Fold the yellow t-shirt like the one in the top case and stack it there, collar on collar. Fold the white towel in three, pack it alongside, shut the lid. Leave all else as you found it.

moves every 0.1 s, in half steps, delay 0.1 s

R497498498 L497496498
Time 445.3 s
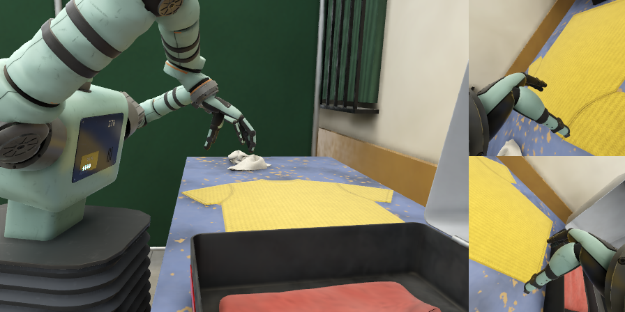C511 R497530441500600500599500487081t513490603i518589604m503590605e471463373 L495542539500600500401500513080t513510603i518411604m503411605e410524571

R499496486500502500500
R503492469502506501500 L498496499
R505488454502510501500
R507488443501514503500
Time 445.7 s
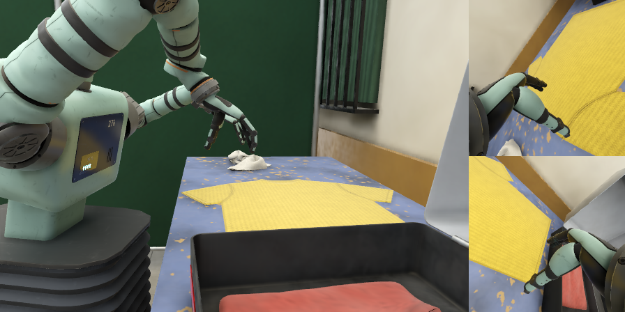C511 R498529436499600501599501483081t513490603i518589604m503590605e470463367 L495542539500600500401500513080t513510603i518411604m503411605e410524572

R506488436501514503500
R507486431501516503500
R508484425502518504500
R511484420502518504500
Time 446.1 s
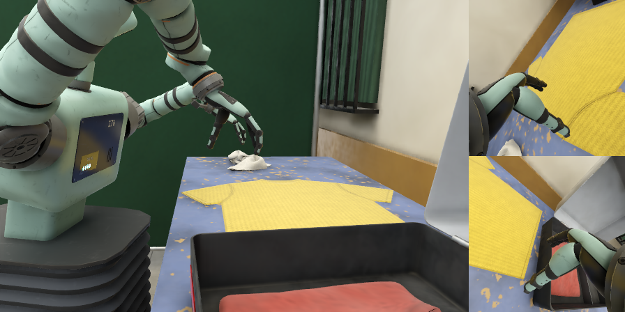C511 R500527421497600503596504471081t513490603i518589604m503590605e465463354 L495542539500600500401500513080t513510603i518411604m503411605e410524571

R510484415501518503500
R511482413500520504500
R511482409501522505500
R512482407502522504500
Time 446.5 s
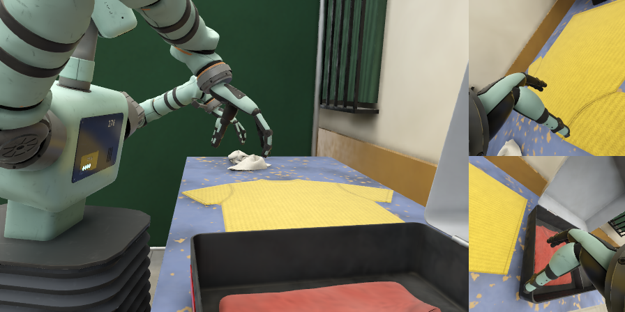C511 R503523402494600505590508457081t513490603i518589604m503590605e457464340 L495542539500600500401500513080t513510603i518411604m503411605e409524571

R513482405501522503500
R512482407501522503500
R512482407500522504500
R511482409500520504500
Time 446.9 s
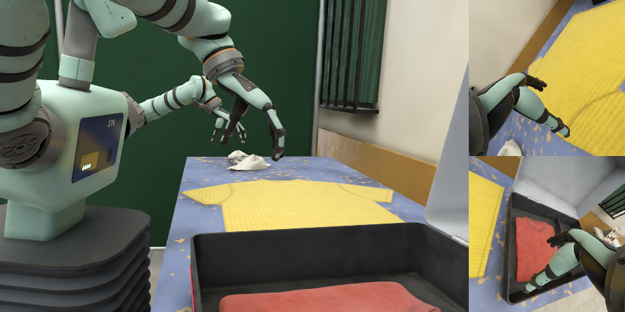C511 R506520381492599508581511443081t513490603i518589604m503590605e448467329 L495542539500600500401500513080t513510603i518411604m503411605e409524571

R510482410502520504500
R511482413501520503500
R510484419501518503500
R510486426501516503500
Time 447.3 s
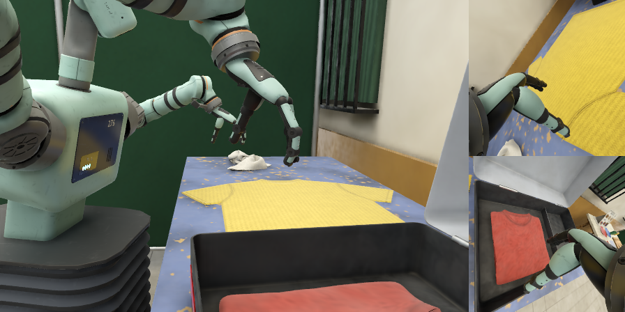C511 R509517362490599512572515432081t513490603i518589604m503590605e441470322 L495542539500600500401500513080t513510603i518411604m503411605e409524571

R509486431501516503500
R508486437499516502500
R506488445499514502500
R504490451499510502500
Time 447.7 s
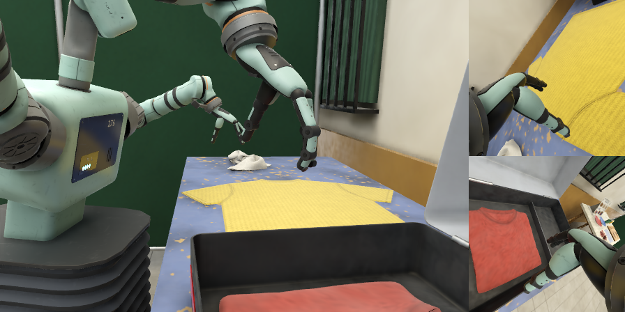C511 R512515348490599514563517424081t513490603i518589604m503590605e437472320 L495542538500600500401500513080t513510603i518411604m503411605e410524571

R502492466499506502500
R499494486500504500500
hold
hold
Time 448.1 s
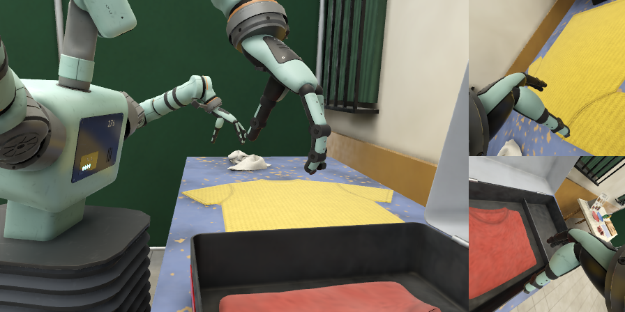C511 R512514344489598514560518422081t513490603i518589604m503590605e437472319 L495542538500600500401500513080t513510603i518411604m503411605e410524571

hold
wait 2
R496496500
hold
hold
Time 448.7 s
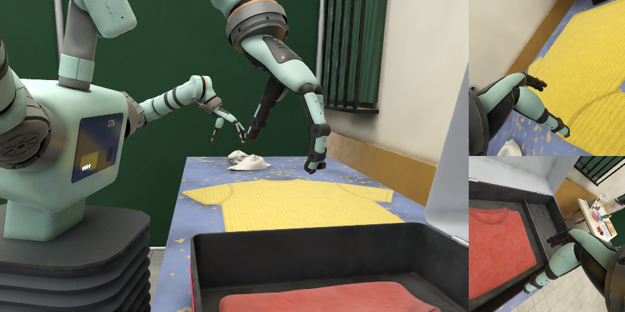C511 R512514344490598514560517422081t513490603i518589604m503590605e437472319 L495542538500600500401500513080t513510603i518411604m503411605e410524571

hold
B497497503
B489489511
B479479520
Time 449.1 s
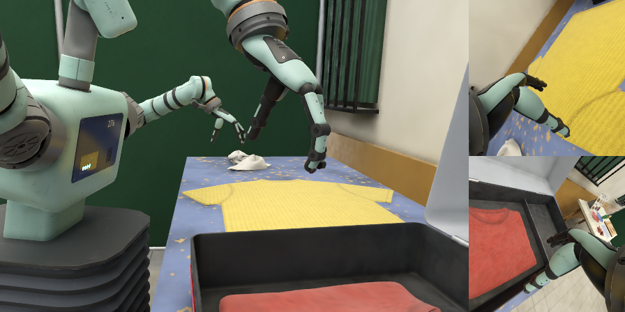C511 R512514345489598513562517423081t513490603i518589604m503590605e436472318 L492542539499600499401499511080t513510603i518411604m503411605e405524570

B470470528
B464464535
B461460538
B461460538
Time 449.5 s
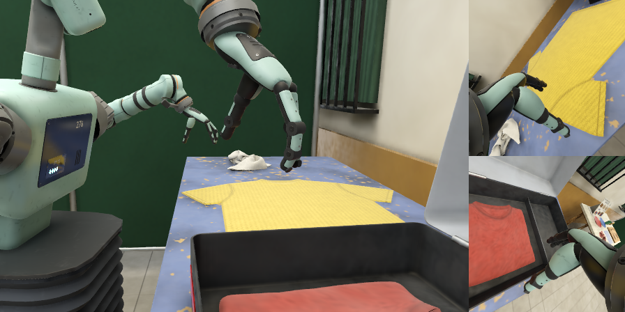C511 R502513342488599513569517430081t513490603i518589604m503590605e431472309 L463541533500600500400500501080t513510603i518411604m503411605e375524556

B464463535
B471470529
B479478521
B489489511
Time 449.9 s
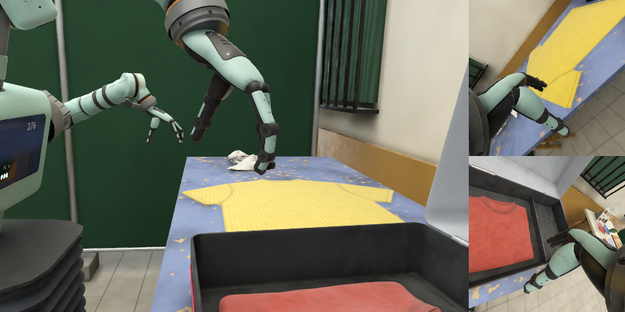C511 R497514340487598512575517436081t513490603i518589604m503590605e429472301 L440541527500600500400500492080t513510603i518411604m503411605e351524542

hold
hold
hold
hold
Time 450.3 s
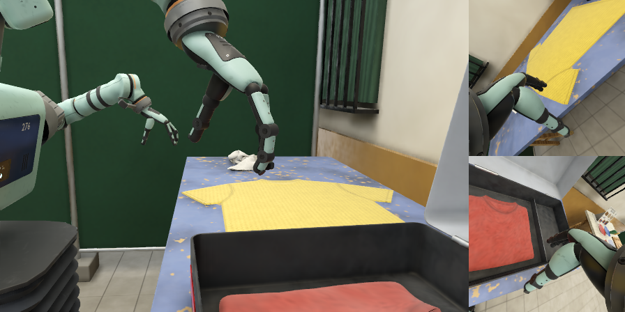C511 R498514341487598511575517437081t513490603i518589604m503590605e429472301 L440542528500600500400500491080t513510603i518411604m503411605e349524542

hold
R494496494
hold
hold
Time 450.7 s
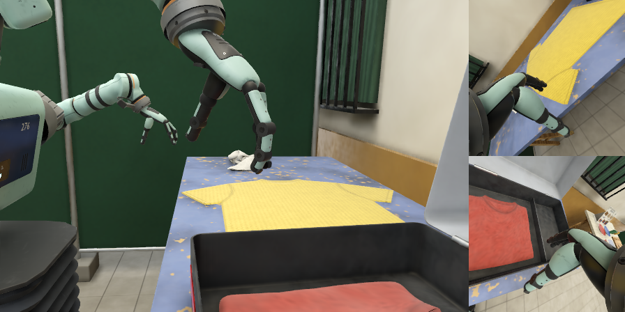C511 R497514340487598511575517437081t513490603i518589604m503590605e429472300 L439541527500600500400500491080t513510603i518411604m503411605e349524541

R501500522500496500500t500501500i500499500 L508502502t500499500i500501500
R503502542499492497500t500502501i500498501m500498500 L515504502t500498501i500502501m500502500
R507504554499488497500t500510502i500493502m500494500 L518506504t500489502i500507502m500506500
R507506561499486497500t500503501i500498501m500498500 L523506505t500498501i500502501m500502500
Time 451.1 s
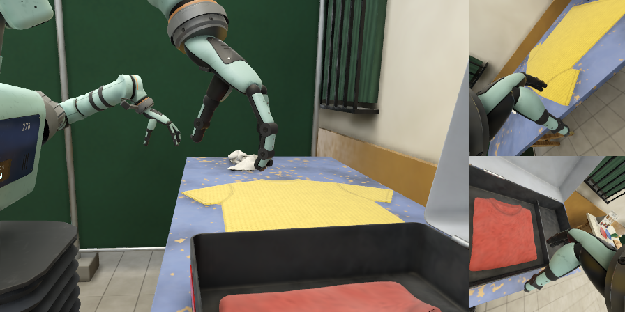C511 R498515348487599510579516441081t513493604i518586605m503587605e432471304 L442543528500600500400500491080t513507604i518414605m503413605e351523542

R508508568500486496500i500499500m500498500 L527508505i500501500m500502500
R510510576500484496500t500499500i500499500m500498500 L529510506t500501500i500501500m500502500
R511514582500482496500t500507501i500497501m500497500 L529514506t500492501i500503501m500503500
R512518584500482496500t500502500i500499500m500498500 L531516507t500498500i500501500
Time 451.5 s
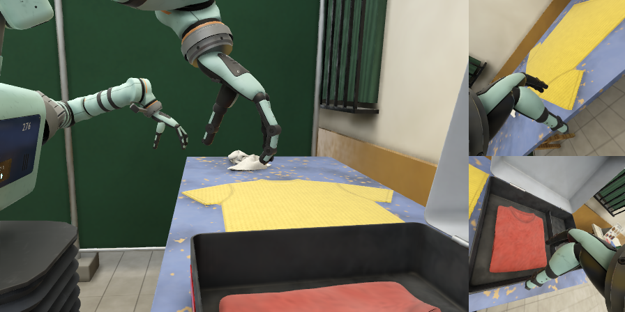C511 R501518365489599507586513451075t513496605i518584606m503584605e440470313 L449546530499600500400499491075t513504605i518416606m504416605e357521544

R512520587500480496500t500504500i500497500m500498500 L532518505t500496500i500503500m500502500
R513526590499478495500t500514501i500489501m500494500 L534520506t500486501i500511501m500506500
R515534591499478495500t500502499i500502498m500496500 L533522508t500498499i500498498m500504500
R516540589500478496500t500500499i500504498m500495500 L532524505t500500499i500496498m500505500
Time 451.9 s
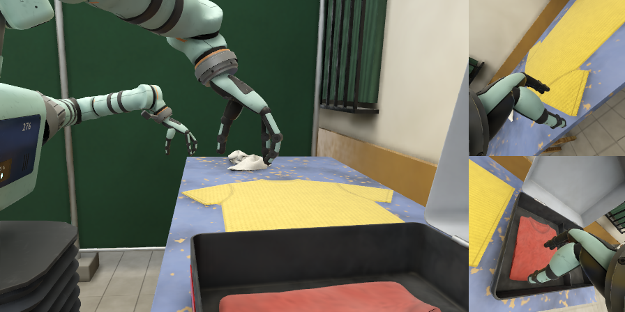C511 R504524386491600504593510465058t513506606i518574608m503579605e450471326 L457551532499600500400499491058t513494606i517426608m504421605e363519545

R516550585501478494500t500496499i500505498m500499500 L528528503t500504499i500495498m500501500
R514560577501478494500t500509500i500501500m500495500 L526530504t500490500i500499500m500505500
R513570564500480496500t500501500i500509498m500498500 L524530503t500499500i500491498m500502500
R512578549500480496500t500502500i500504498m500495500 L520532503t500498500i500496498m500504500
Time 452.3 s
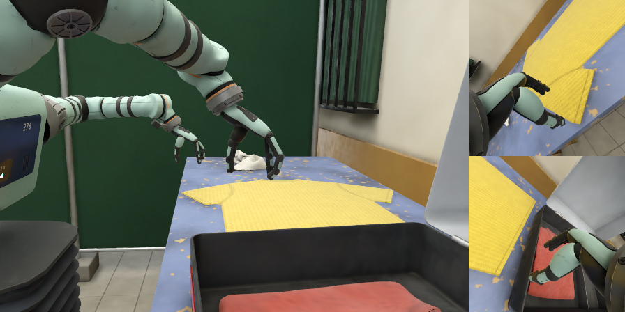C511 R508538403493600502598507481057t513507605i517578607m504575605e458478338 L464559533499600500400499492056t513493605i517422607m504425605e368516546

R511582535500480493500i500497498m500497500 L515534502i500503498m500503500
R507584523500480493500t500502500i500493499m500496500 L512532500t500498500i500507499m500504500
R503582514500482496500i500492499 L509530501i500508499
R501578505500482496500t500509499i500499500m500496499 L504530500t500491499i500501500m500504499
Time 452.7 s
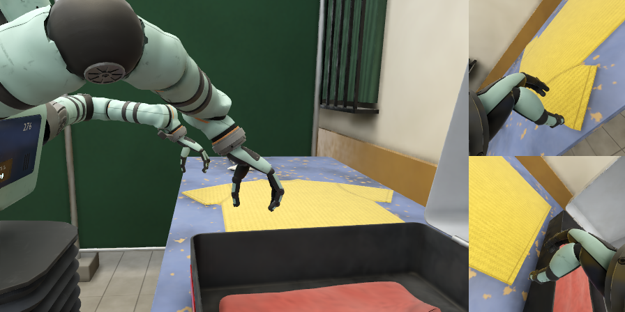C511 R510557410497600500600503495053t513507605i517573606m504571605e464488343 L467567534500600500400500491052t513493605i517427606m504428605e372515546

R502570501500484496500t500499500i501500500m500498500 L503528499t500501500i501500500m500502500
R500564500500486496500t500502500i500496500m500498500 L501524498t500499500i500504500m500502500
R499556497500488496500t500508499i500492500m500497500 L499520497t500492499i500508500m500503500
R498546496499490497500t500501500i500499500m500499500 L498518499t500499500i500501500m500501500
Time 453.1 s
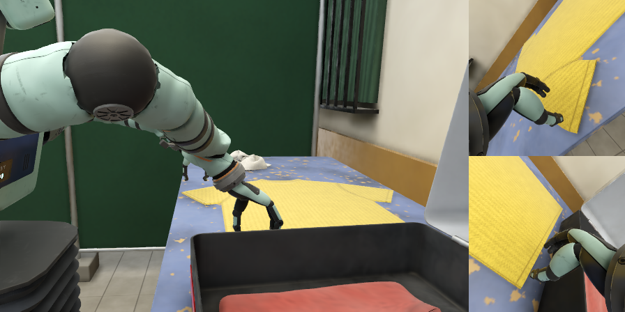C511 R510572411500600500600500507044t513512605i518569606m504568605e466497343 L468574534500600500400500492044t513488605i518431606m504432605e373517546

R498524496t500502500i500498500m500499500 L497508498t500498500i500502500m500501500
Rt500496500i500500499 Lt500504500i500500499
R497498498i500499500 L497496498i500501500
Rt500498500m500501500 Lt500502500
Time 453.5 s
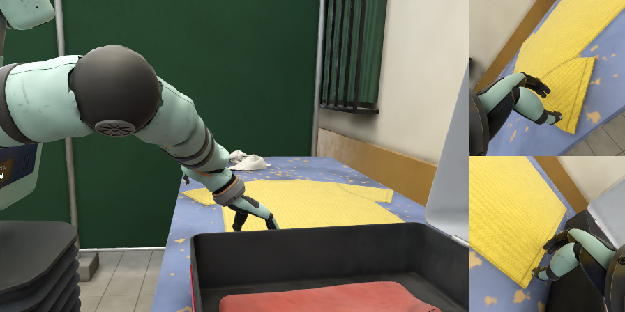C511 R510575410500600500600500509044t513511604i518568605m504567605e467499343 L468575534500600500400500491043t513489604i518432605m504432605e373517546

Lm500499500
R497502498 L496500500
R494508499 L493506503
R493512500 L491512504
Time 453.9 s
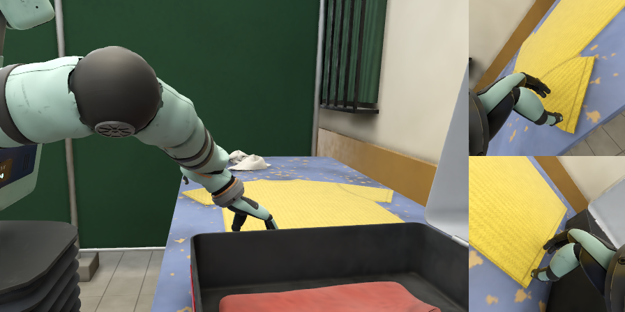C511 R510576410500600500600500509045t513511605i518568606m504568605e467500343 L468577534500600500400500491045t513489605i518432606m504432605e373518546

R490514501 L492514502
R490514501 L492514502
R490514501 L492512502
R490512501 L492510502
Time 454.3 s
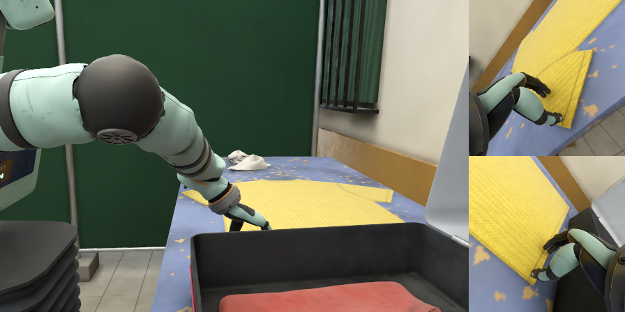C511 R508580411500600500600500509045t513511605i518568606m504568605e467502344 L467581535500600500400500492045t513489605i518432606m504432605e372521546

R493508500 L492508502
R496504500
L497498498
hold
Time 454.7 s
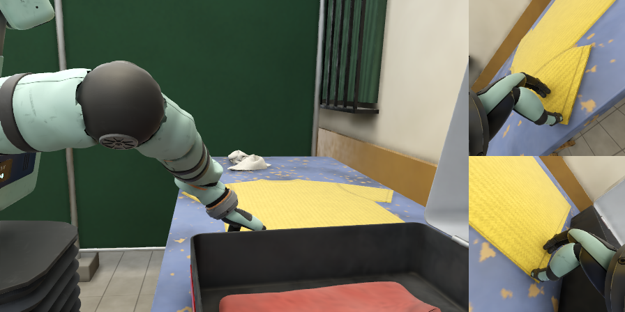C511 R507582411500600500600500509045t513511605i518568606m504568605e467503345 L466582536500600500400500491045t513489605i518432606m504432605e371522546

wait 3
L497494498e500506500
L495492497e500504500
Le500502500
hold
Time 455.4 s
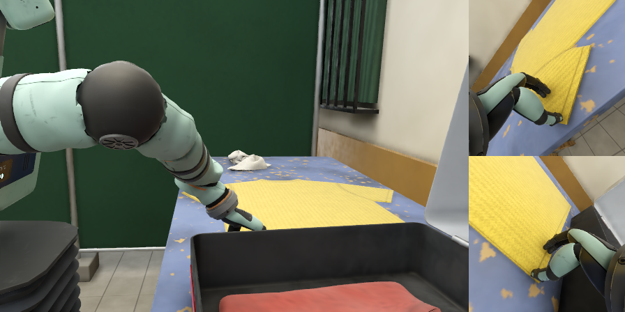C511 R507582411500600500600500509045t513511605i518568606m504568605e467503345 L466582536500600500400500491045t513489605i518432606m504432605e371522546

hold
hold
R498500499
R498502499 L497500498
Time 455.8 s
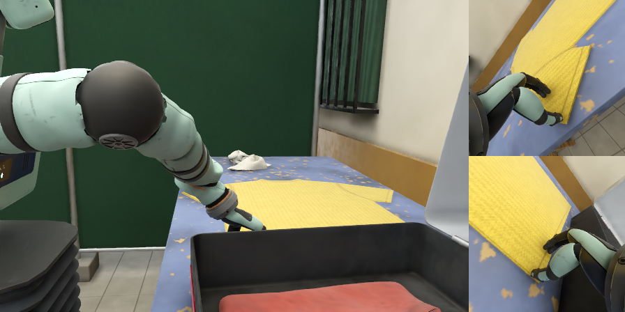C511 R507582411500600500600500509045t513511605i518568606m504568605e467503345 L466582536500600500400500491045t513489605i518432606m504432605e371522546

R498504496 L497502498
R498504496 L498502499
R499504497 L498504499
R498504499 L497504498
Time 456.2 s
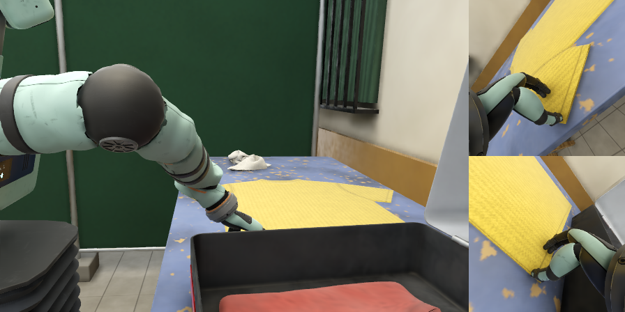C511 R507583411500600500600500509045t513511605i518568606m504568605e468504345 L465583536500600500400500491045t513489605i518432606m504432605e371523546

R497506498 L497502498
Rm500500501 L498504499
R499504497
Lm500501501
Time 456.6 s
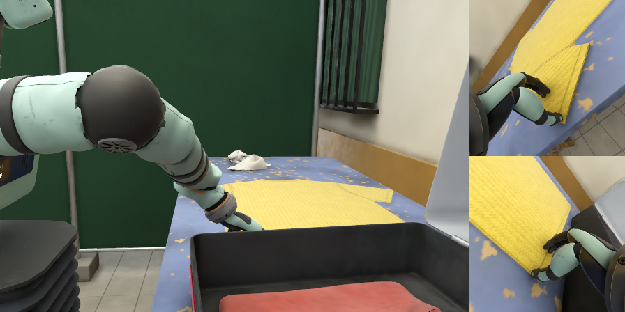C511 R507584411501600500600499509045t513511605i518568605m504568605e468504345 L465584536500600500400500491045t513490605i517432605m504432605e371524546

L498504499
Rm500499501
R498506499t500508499i500495499m500497499 Lt500498500i500501500
Rt502524495i500485497m500492498 L497502498t501482497i500511498m500506499
R498504496t503537488i500476494m500487497 Lt503467491i500521495m500511497
Rt503529490i499479495m500488498 L498502499t504462486i500526493m500515496
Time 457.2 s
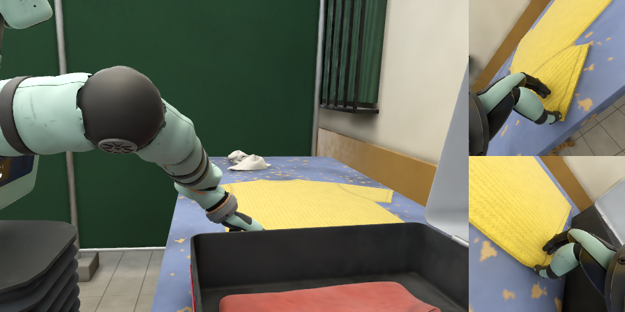C511 R507584411501600500600499509013t514532600i518555603m504560603e468505345 L466584535500600500400500491021t513474602i518442604m504438604e371524546

R497502498t501513495i499488497m500491499 Lt503475489m500512497
Rt500501501i500495500m500496501 L497498498t500493498i499508498m500507500
R496502495t500498502i500497500m500498501 L497500498t499500502i499505500m500502502
R498504496t500496502i500498500m500499501 Lt499504503i499503501m500500502
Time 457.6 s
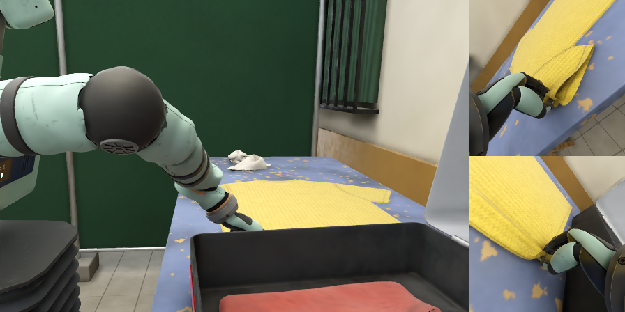C511 R507584411501600500600499509003t514536600i517551603m503553603e468505345 L466584535500600500400500491000t514461599i517450603m504448603e371524546

Rt499495502i500499501m500499501 Lt499505503i500502501
Rt499495502i500501501m500500501 L496504500t499505502m500501501
R497506498t499495502 Lt500504502i500500501
Ri500502501m500501501 Lt500504502i500499501m500500501
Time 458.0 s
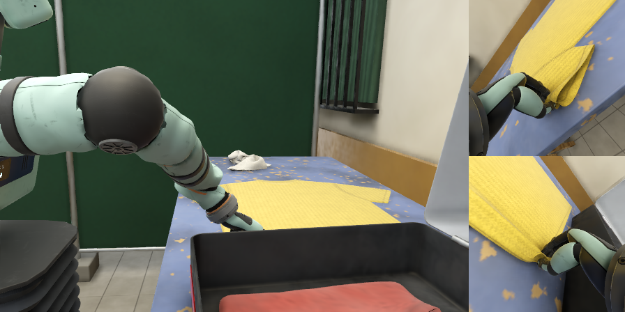C511 R507584411501600500600499509008t513530603i517550604m503553604e468505345 L466584535501600500400501492004t513467602i517451604m504449604e371524546

Rt500496501i500503501 Lt500505502i500498501m500499501
Rt500493501i500506501m500504501 Lt499508502i500494501m500496501
Rt500491501i501508501m500506501 L498504499t499512502i500491501m500493501
R498506496t500491501i501509501m500506501 Lt500512501i500490501m500492501
Rt500491502i501509502m500507502 Lt500512501i501491501m500493501
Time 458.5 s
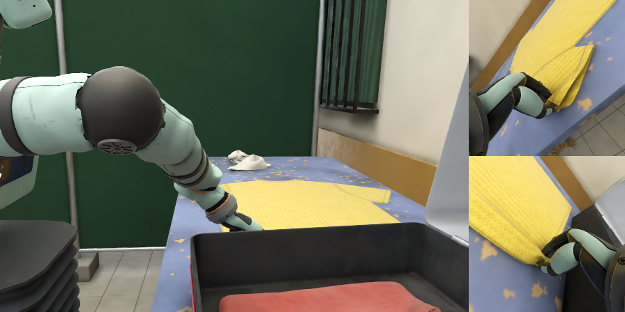C511 R507584411501600500600499509017t513525603i517553604m503555604e468505345 L465584535500600500400500492014t513473604i517446605m504445605e371524546

R499506497t500492502i500508502m500506502 L497504501t500511501i501493501m500494501
Rt499493501i500507502m500505502 Lt500509501i501494501m500495501
R499506497t500498500i500505501 Lt500504501i500496501m500497501
Rt500505499i500499500m500500501 Lt500494499i500503499m500501500
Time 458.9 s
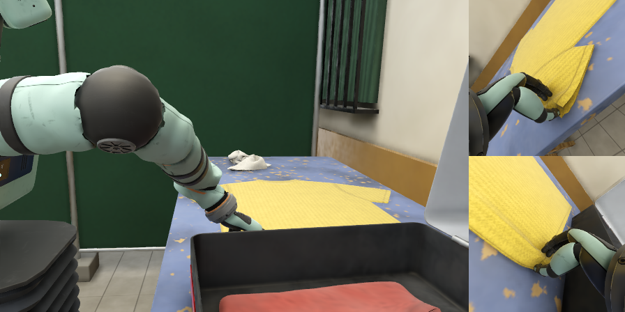C511 R507584411501600500600499509028t513519605i518559605m504559605e468505345 L465584535500600500400500491029t513482604i518440605m504440605e371524546

Rt501516497i500493498m500496499 L500504500t502479494i499513496m500507498
Rt502526492i499486496m500493498 Lt504466486i499522492m500511496
Rt503529488i499482494m500491497 L498502499t504467484i499521492m500512496
Rt504526486i499482493m500490497 Lt503478489i500515494m500508498
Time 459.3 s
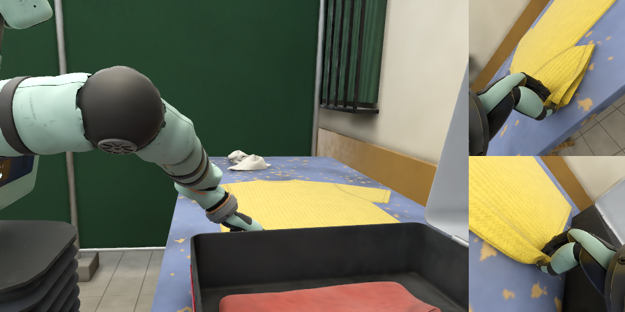C511 R508584412501600500600499509003t514536601i517550603m504554603e468505345 L466584536500600500400500492001t514464600i517451602m504448602e371524546

Rt503521489 Lt503478488i500516493m500506499
Rt503518490i501486495 L497500498t502481490i498516494
R498504496t503514494i502488497m501495499 L498502499t501487494i494510497m500503500
R498506496t502508497i502492498m501497500 Lt501494498i495507499m500501501
